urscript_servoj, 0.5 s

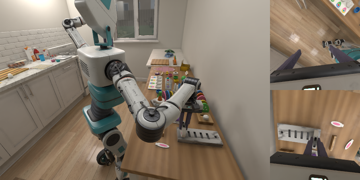R joints 119 110 -118 124 -99 94 -29, 270 -477 75, 0 0 -100, -70 71 0, 17. L joints 21 134 1 106 138 -100 12, 279 415 383, 0 0 -100, 0 -100 0, 128. Torso joints 390. Base. Camera -217 -755 591, 48 73 -48, 82 -57 -4
servoj([2.0759, 1.9213, -2.0661, 2.1579, -1.7212, 1.6459, -0.5054]) # right
rq_move(220) # right
servoj([0.3715, 2.3467, 0.0113, 1.8484, 2.4044, -1.7477, 0.2086]) # left
rq_move(0) # left
set_torso([0.390])
set_base([0.000, 0.000, 0.0000])

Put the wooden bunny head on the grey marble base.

servoj([2.0756, 1.9193, -2.0654, 2.1519, -1.7149, 1.6464, -0.5085]) # right
rq_move(198) # right
